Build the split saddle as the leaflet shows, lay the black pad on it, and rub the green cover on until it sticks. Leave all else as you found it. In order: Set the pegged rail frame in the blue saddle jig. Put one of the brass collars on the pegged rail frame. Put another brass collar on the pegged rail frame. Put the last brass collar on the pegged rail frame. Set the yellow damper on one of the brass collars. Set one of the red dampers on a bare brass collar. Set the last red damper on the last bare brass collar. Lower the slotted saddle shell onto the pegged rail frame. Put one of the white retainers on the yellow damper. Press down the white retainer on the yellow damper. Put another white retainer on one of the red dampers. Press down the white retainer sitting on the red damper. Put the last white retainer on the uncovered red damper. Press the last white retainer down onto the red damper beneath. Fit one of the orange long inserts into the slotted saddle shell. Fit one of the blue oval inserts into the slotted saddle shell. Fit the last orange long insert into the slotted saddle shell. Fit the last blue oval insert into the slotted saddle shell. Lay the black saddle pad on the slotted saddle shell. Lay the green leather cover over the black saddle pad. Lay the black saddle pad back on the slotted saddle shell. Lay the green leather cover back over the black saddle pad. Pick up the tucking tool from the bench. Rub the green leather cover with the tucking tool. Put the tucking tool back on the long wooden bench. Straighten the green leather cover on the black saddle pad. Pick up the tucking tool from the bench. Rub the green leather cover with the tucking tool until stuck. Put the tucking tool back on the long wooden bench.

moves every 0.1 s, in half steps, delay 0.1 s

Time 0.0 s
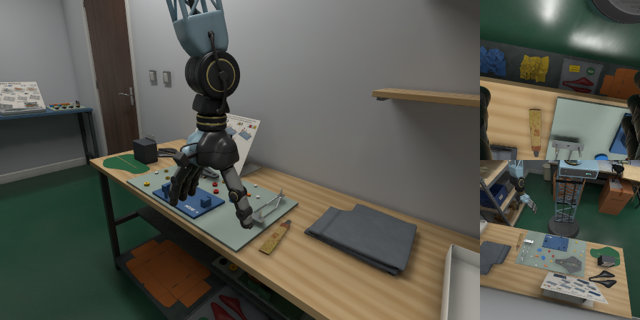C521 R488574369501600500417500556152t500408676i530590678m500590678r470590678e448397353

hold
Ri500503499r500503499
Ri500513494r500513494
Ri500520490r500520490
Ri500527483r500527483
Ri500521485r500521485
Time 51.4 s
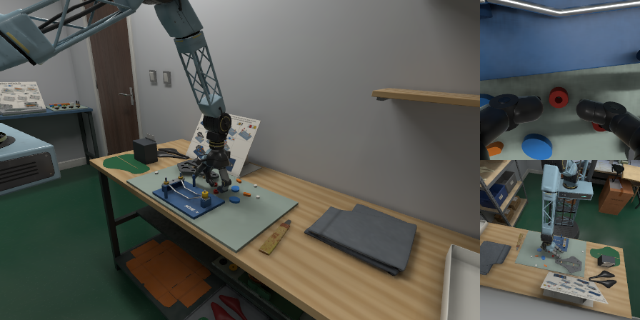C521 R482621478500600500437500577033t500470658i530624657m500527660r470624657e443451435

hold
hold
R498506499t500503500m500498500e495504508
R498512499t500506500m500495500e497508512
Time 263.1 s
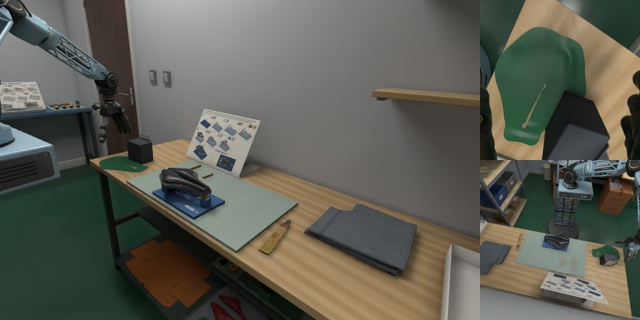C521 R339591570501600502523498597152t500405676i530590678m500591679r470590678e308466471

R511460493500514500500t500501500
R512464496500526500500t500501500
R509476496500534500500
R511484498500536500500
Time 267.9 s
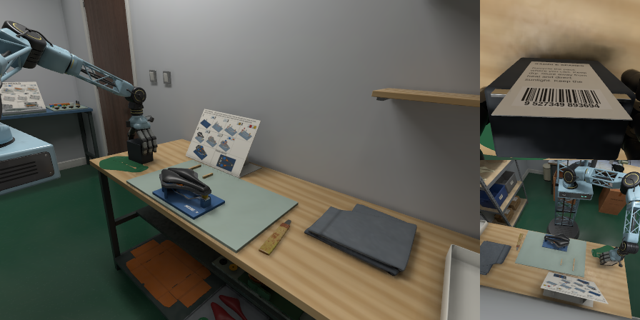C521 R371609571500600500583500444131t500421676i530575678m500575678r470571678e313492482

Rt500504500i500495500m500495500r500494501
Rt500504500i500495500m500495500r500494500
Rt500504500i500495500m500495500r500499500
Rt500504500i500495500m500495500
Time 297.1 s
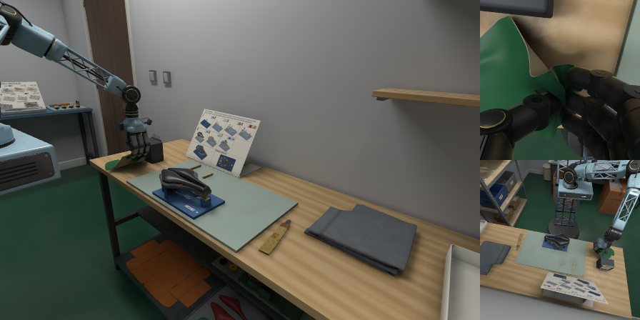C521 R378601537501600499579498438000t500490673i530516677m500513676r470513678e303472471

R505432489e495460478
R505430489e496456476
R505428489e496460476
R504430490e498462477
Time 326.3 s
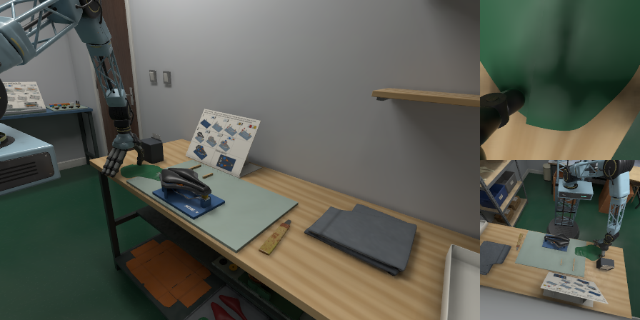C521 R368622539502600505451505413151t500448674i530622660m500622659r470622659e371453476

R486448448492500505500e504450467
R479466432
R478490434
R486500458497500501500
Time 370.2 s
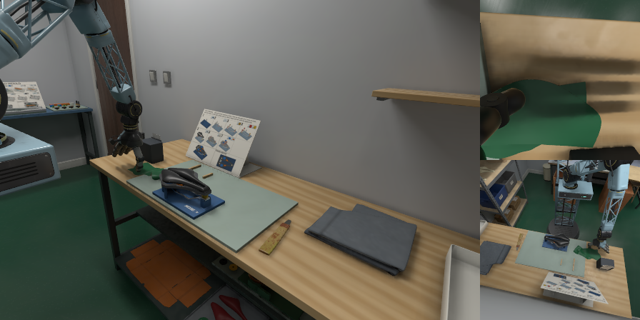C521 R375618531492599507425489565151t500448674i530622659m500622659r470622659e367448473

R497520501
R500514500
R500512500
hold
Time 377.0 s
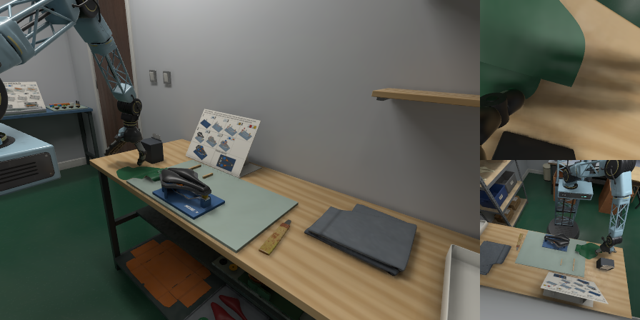C521 R367620547490599503405489531151t500448674i530622659m500622659r470622659e367457479

R503520499
R501510498
hold
hold
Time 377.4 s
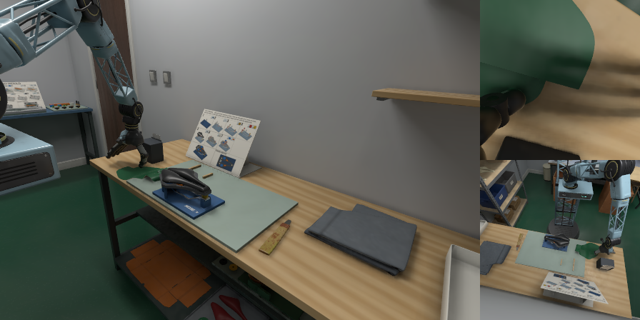C521 R368622547491600503405490531150t500449673i530622659m500622659r470622659e366458479

R496506502
R494506506501502503500e496506502
R491506511501504503500
R487506513
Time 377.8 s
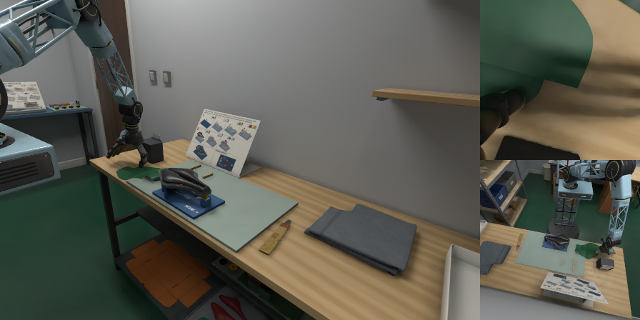C521 R367622548491600503406491532151t500447673i530622659m500622659r470622659e364459480

R483506515501504503500
R481506519502506501500
R480506520502506501500
R480506520502504504500
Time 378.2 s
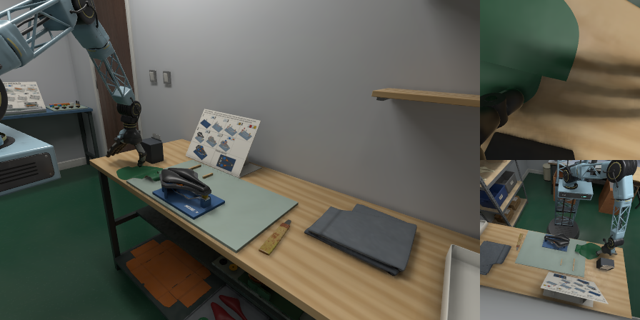C521 R364622552492600503407491536152t500446673i530622659m500622659r470622659e360460481

R481506519502504504500
R484506514
R486506510501502503500
R492506509
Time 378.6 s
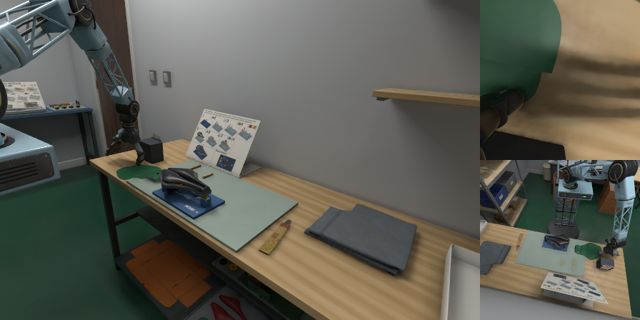C521 R361621555492600503408491538152t500446673i530622659m500622659r470622659e358462481

hold
hold
hold
R497494501
R496482500
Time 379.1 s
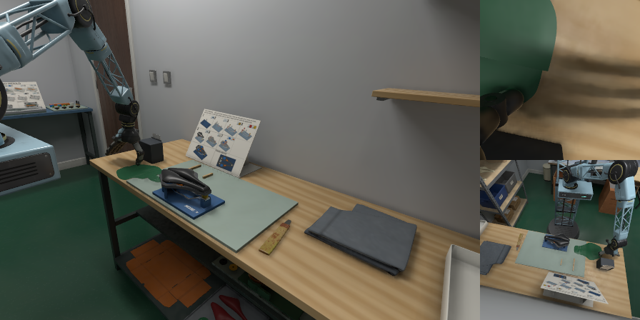C521 R361621556491600503408491538152t500447673i530622659m500622659r470622659e358462481

R496464495
R497456493
R498468496
R498490499500502500500
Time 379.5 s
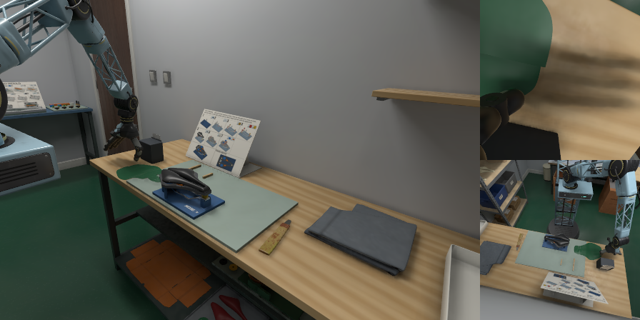C521 R360614555490599504408490538151t500448674i530622659m500622659r470622659e359456478

R500500500
hold
Rt500506500i500493505m500494504r500494504
Rt500508500i500485511m500485511r500485511
Ri500485510m500485510r500485510
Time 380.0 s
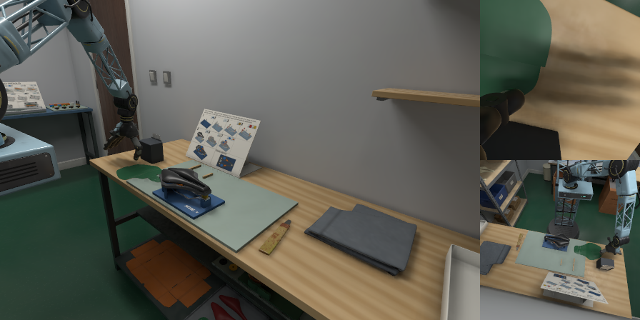C521 R360614555491599504409490539145t500450674i530618662m500618662r470618662e358456478

Ri500485510m500485510r500485510
Ri500484509m500484509r500484509
Ri500484508m500484508r500484508
Ri500484507m500484507r500484507
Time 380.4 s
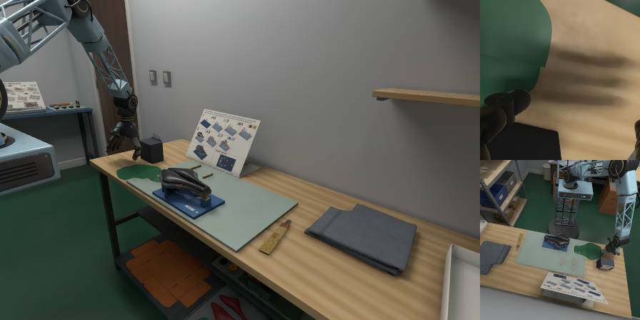C521 R360614555491599504409490539120t500455674i530598675m500599675r470599675e358456478

Rt500499500i500486505m500487505r500487505
Rt500500499i500488504m500489504r500489504
Rt500503498i500491502m500492502r500492502
Ri500493501m500494501r500494501
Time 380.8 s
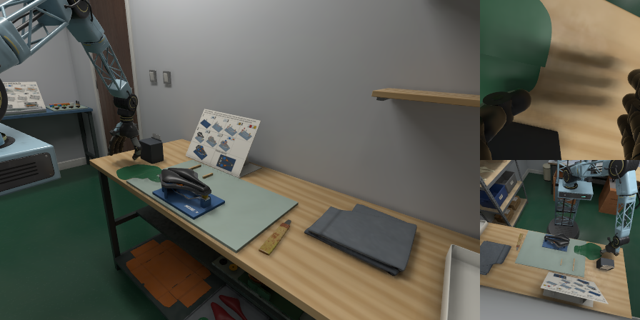C521 R360614555491599504409490539104t500456673i530581681m500582681r470583681e358456478

Ri500494501m500495501r500495501
Rt500500499i500494501m500495501r500495501
R502500497t500498501i500494500m500495500r500495500
R511498483498502499500t500497502i500495500m500496500r500496500
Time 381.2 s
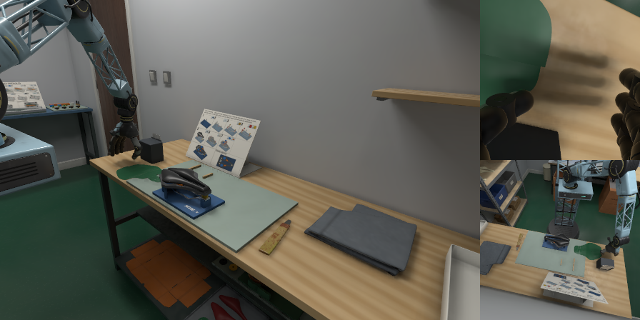C521 R360614555491599504409490539094t500458672i530573682m500576683r470576682e358456478

R522498469498504496500t500496503i500495500m500496500r500496500
R527498461499506494500t500496502i500495500m500495500r500495500
R530500457498508496500t500495502i500495500m500495500r500495500e493480489
R531498455496508495500i500495500m500495500r500495500e490482489
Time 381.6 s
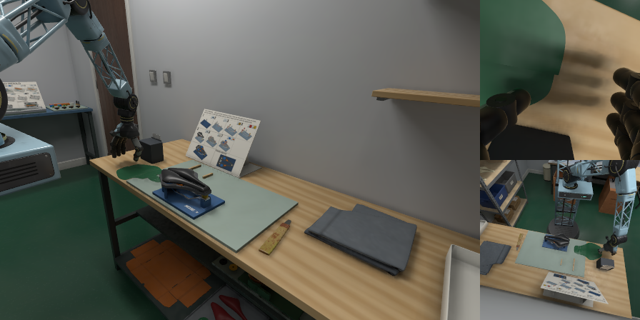C521 R364614548493600503410492542093t500453675i530567682m500569682r470570682e358452476

R531500455497508493500t500497501i500495499m500495499r500495499
R531506458497508493500i500495499m500495499r500495499
R529514462496508495500i500496499m500495499r500495499
R523524472496506495500i500495499m500494499r500494499
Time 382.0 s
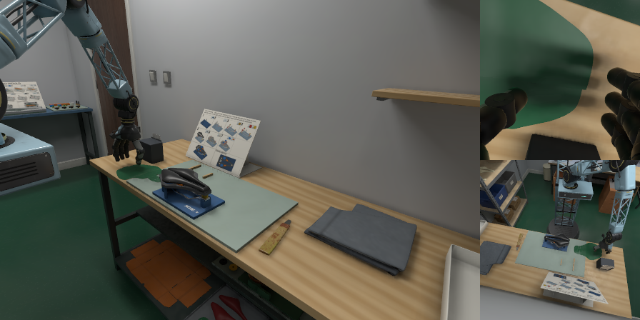C521 R371614539497600502412497548090t500450676i530560681m500563682r470563681e358450475

R513528482498506496500i500495499m500494499r500494499
R505518492i500495499m500494499r500494499
Ri500495499m500494499r500494499
Ri500495499m500495499r500494499
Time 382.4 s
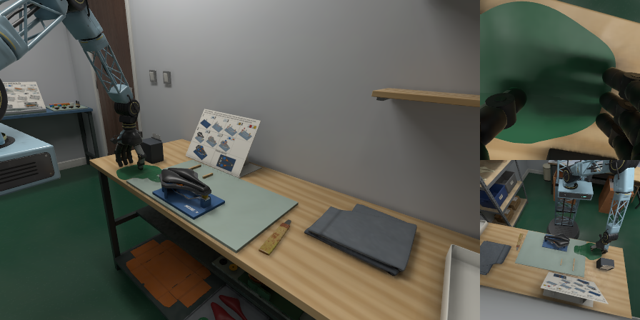C521 R374619536499600500414499551083t500449676i530554680m500556680r470556680e358452476

R500500500i500495498m500495498r500495498
Ri500502498m500503498r500503498
R504504500500502500500i500500499m500501499r500501499
R508506503i500498500m500497500r500497500
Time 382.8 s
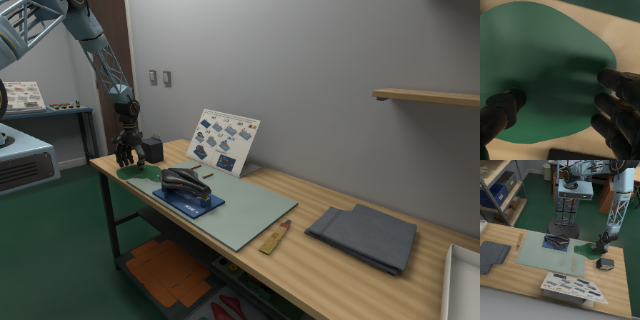C521 R374619536499600500414499551080t500449676i530551678m500553678r470553678e358452476

R506506502502502501500t500502500i500498500m500498500r500498500
R503506499t500507500i500496500m500496500r500496500
Rt500501500i500499500m500498500r500498500
Rt500499500i500499500m500498500r500498500
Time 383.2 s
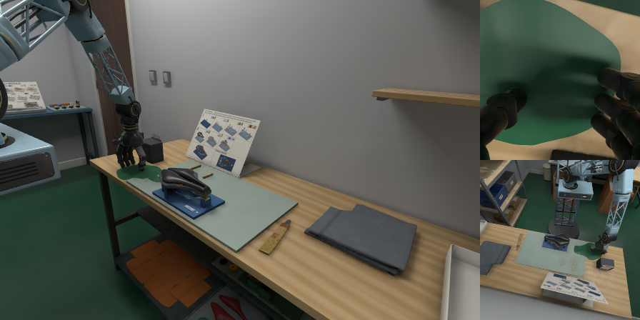C521 R375621536499600501415498552074t500452676i530548678m500550678r470550678e359453477

Rt500497500
hold
R500500500
R500504500498500499500
R500508500
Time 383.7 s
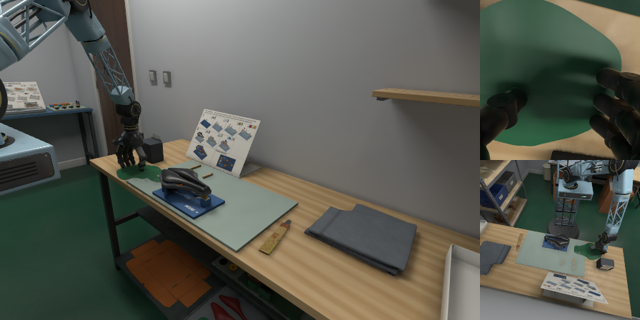C521 R375621536499600501415498552075t500450676i530548678m500549678r470549678e359453477

R500512500498500499500
R500512500
Rm500499500
hold
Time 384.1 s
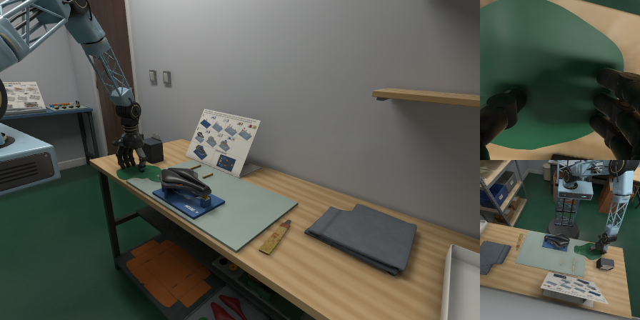C521 R375622536499600500415499552076t500450676i530548678m500549678r470549678e358455478

Rm500499500
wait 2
R500508500499500497500r500499500
hold
Rm500499501
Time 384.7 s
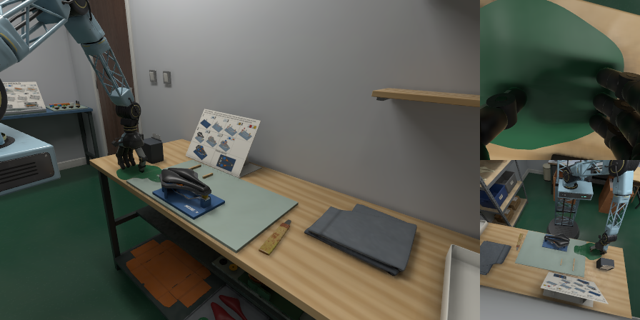C521 R375622536500600500415500552075t500450676i530548678m500548678r470548678e357455478

Rm500499501
hold
hold
R504508498t500504500i500497500m500496501r500496500
R506508494t500507500i500493500m500493500r500493500
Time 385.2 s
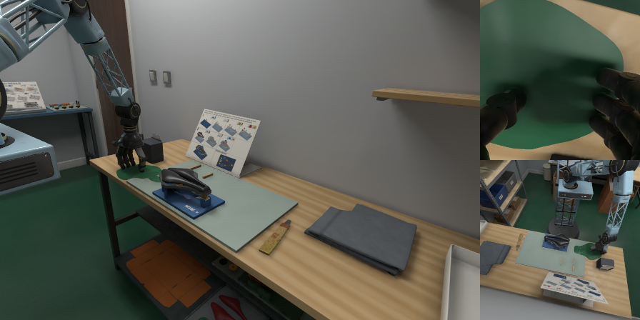C521 R375622536500600500415500552075t500450676i530548678m500548678r470548678e358454477

R508508495t500510500i500490500m500489500r500490500
R508510495t500512500i500489500m500499500r500489500
R506510494497500498500t500511500i500495500m500503500r500495500
R506510494t500505500i500495500r500495500
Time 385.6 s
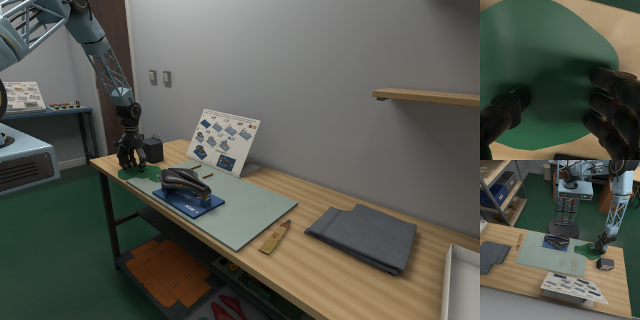C521 R376622535500600500415500552065t500457676i530538678m500545678r470538678e358454477

R506510494t500506500i500495500r500496500
R507510493t500506498i500496499m500496500r500496499
R509510494t500516496i500491498m500490500r500491498
R507510493t500525492i500485497m500484499r500485497
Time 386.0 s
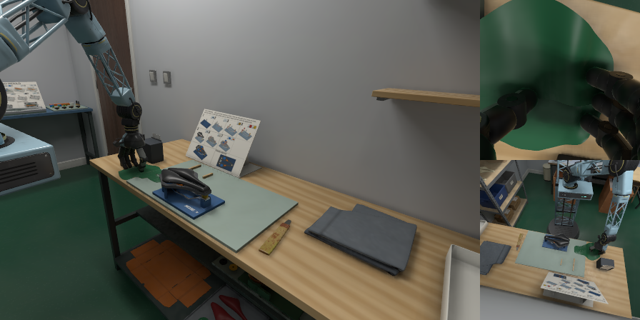C521 R377622535500600500415500552058t500464675i530536678m500545677r470535678e359454477

R507508493t500524492i500485497m500484498r500486497
R507508493t500514496m500486499r500490498
R505506496t500503501i500495500r500495500
Rt500496504i500499501m500497501r500498501
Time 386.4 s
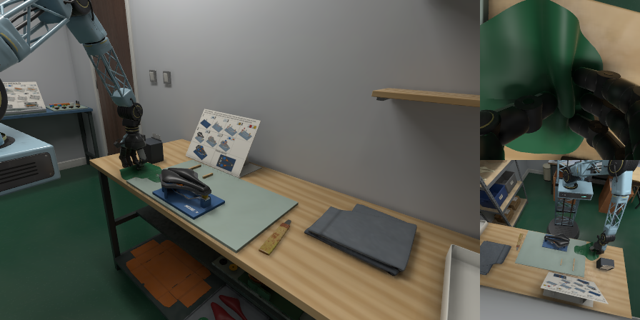C521 R378623534500600500415500552021t500487669i530520675m500531676r470520675e360454477

Rt500494505i500500502m500499502r500500502
Rt500494504
Ri500501501
Ri500500501r500500501
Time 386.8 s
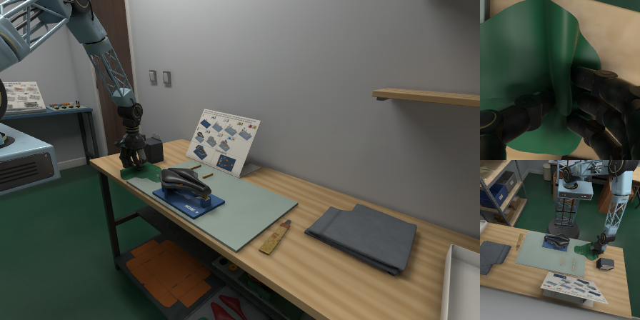C521 R378622534500600500415500552025t500481674i530520677m500530677r470520677e360454477

Rt500498501
Rt500497501
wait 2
R505508496t500496501i500502500m500499501r500502500
R509508494t500494501i500505500m500498501r500505500
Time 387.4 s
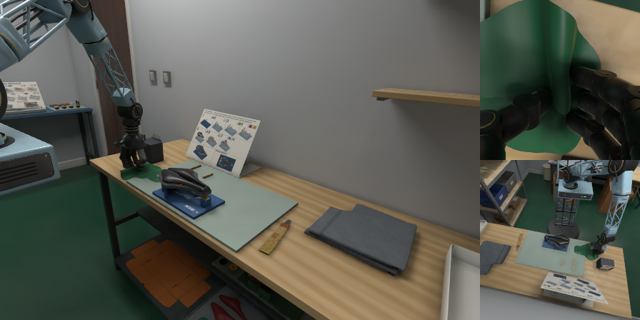C521 R378622534500600500415500552027t500480674i530520678m500530677r470520677e360454477

R511508493t500492502i500506501m500497501r500506501
R511508493m500496501r500505501
R509510494t500494501m500495501
R506510494t500494501i500502500
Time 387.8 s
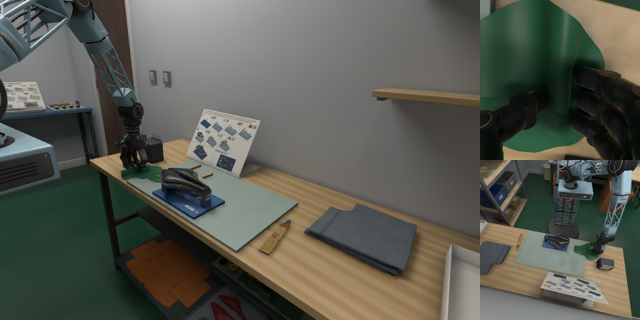C521 R379622533500600500415500552032t500474675i530525678m500529678r470525678e361454477

Rt500494501m500495501
R505510496t500495501
Rm500495500
Rm500495500
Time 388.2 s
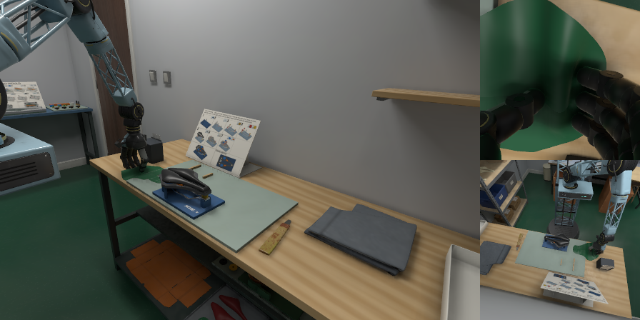C521 R380622533500600500415500552034t500470676i530527678m500527678r470526678e361454477

hold
Rm500496500
Rt500513500m500492501
Rt500523493m500485495
Rt500524492m500485495
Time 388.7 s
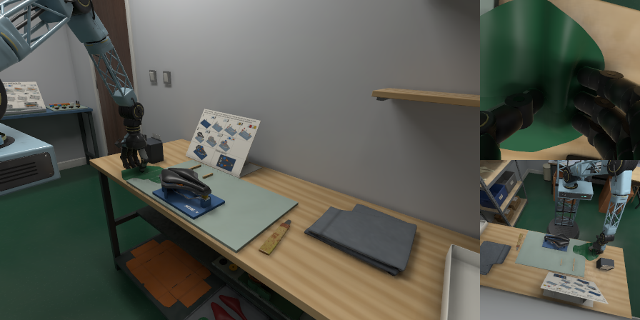C521 R380622533500600500415500552025t500475676i530527678m500523678r470526678e361454477

Rt500523491m500485494
Rt500520492m500486493
Rm500485493
Rm500485494
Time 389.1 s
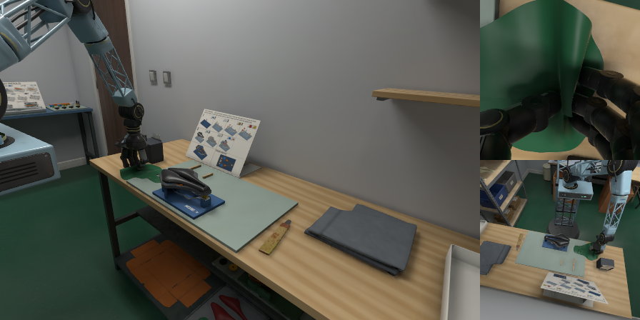C521 R380622533500600500415500552001t500492671i530527678m500516675r470526678e361454477

Rm500485494
hold
Rm500485494
hold
Rm500485494
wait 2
R501506498m500485494
R501504498
R501502498
R501500498
R501496498
R501492498
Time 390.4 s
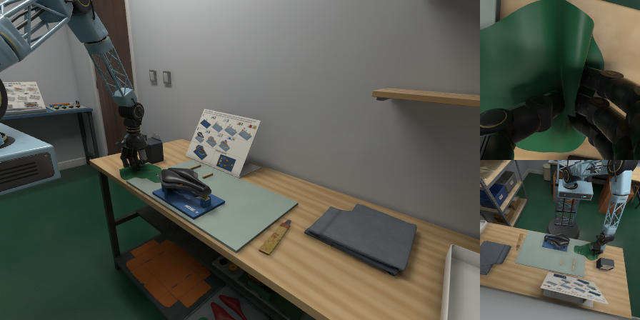C521 R380622533501600499415501552000t500494671i530527678m500518675r470526678e361453477

R500486500m500485494
R503480499e490488494
R504476498
R505472496
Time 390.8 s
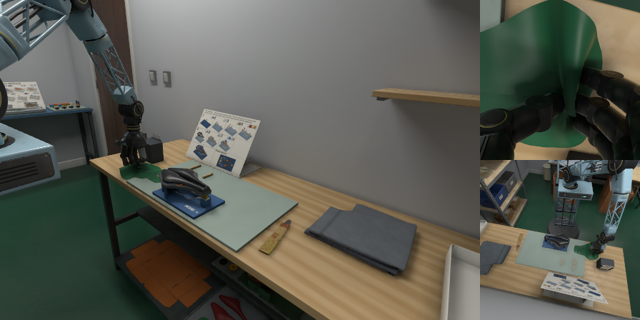C521 R380619533501600499415501552000t500494671i530527678m500518675r470526678e360451475

R509468494
R511464493
R513460491
R513462494
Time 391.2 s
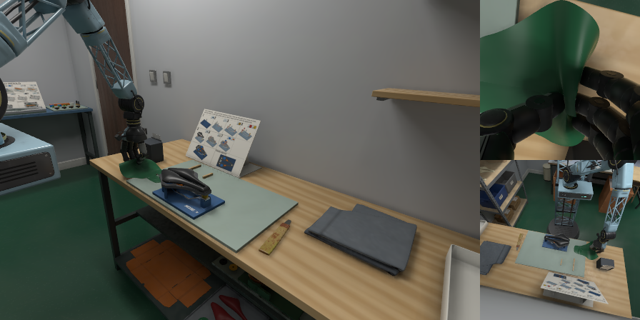C521 R382612531501600499415501552000t500495671i530527678m500518675r470526678e360445471

R508478495
R503494499
R500500500
hold
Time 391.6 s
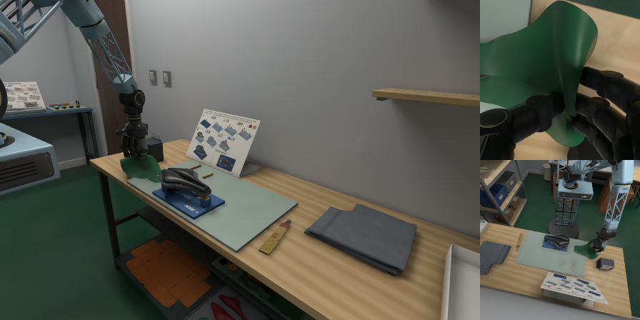C521 R384608531501600499415501552000t500495671i530527678m500518675r470526678e361443470

hold
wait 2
R500500500
R503494499
R509478494500502500500
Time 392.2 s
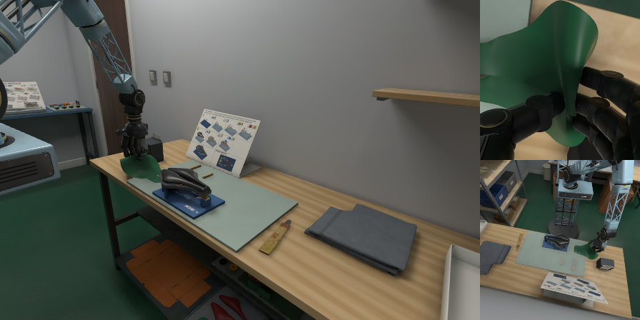C521 R384607531501600499415501552000t500495671i530527678m500518675r470526678e361442470

R515462488500504500500
R518452483
R518448483500504500500
R520448484e499464468
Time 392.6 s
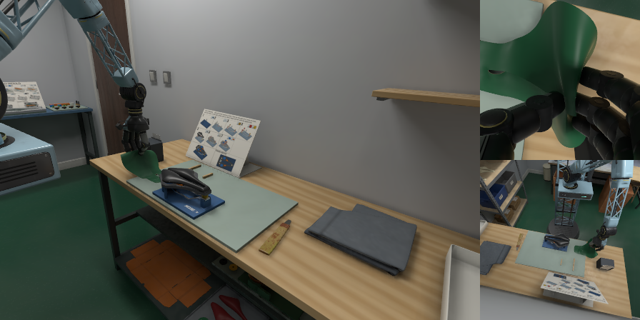C521 R387598527501600499416501554000t500495671i530527678m500518675r470526678e362435464

R521448482500504500500e499466468
R522448481e503466466
R523450479500504500500
R524450477
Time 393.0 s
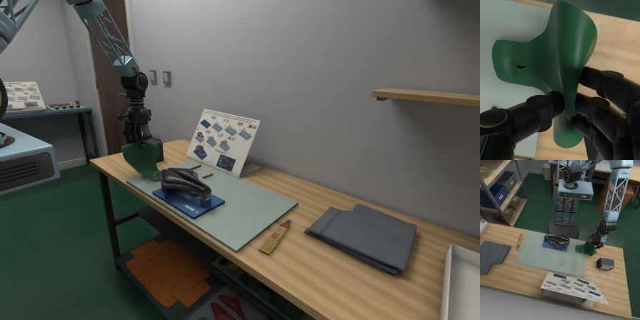C521 R392587523501600500417501556000t500495671i530527678m500518675r470526678e363427456

R525450480498504499500
R526450478
R524450477497504501500m500485494
R523450479499504502500
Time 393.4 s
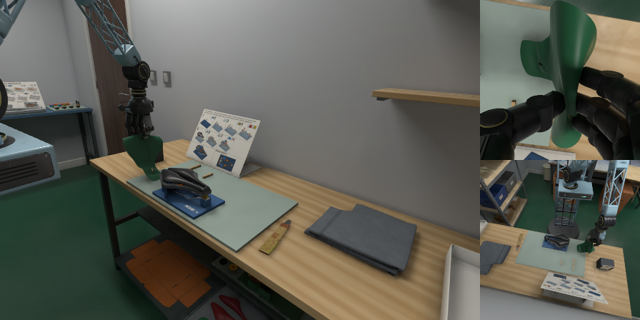C521 R397576519501600499419501558000t500495671i530527678m500518676r470526678e364421448

R523450479500504500500
R524450477
R521448478500504500500m500485494
R521450478e496476465
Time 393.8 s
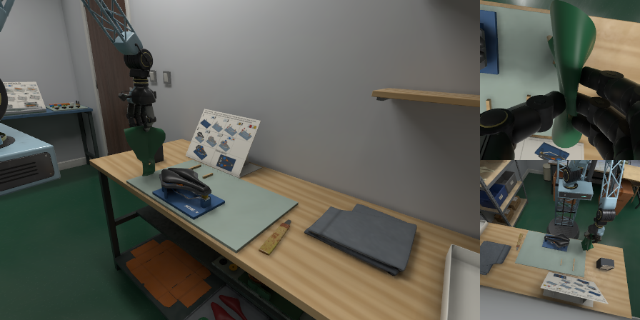C521 R402565514501600500420500561000t500495671i530527678m500519676r470526678e366414439

R520452480498504499500
R517456480m500485494
R515462484499502502500
R514470485499502502500
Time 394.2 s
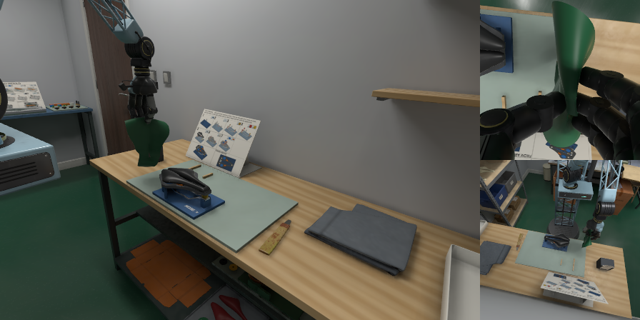C521 R406555510500600500422500562000t500496671i530527678m500519676r470526678e365410432

R511480490
hold
hold
hold
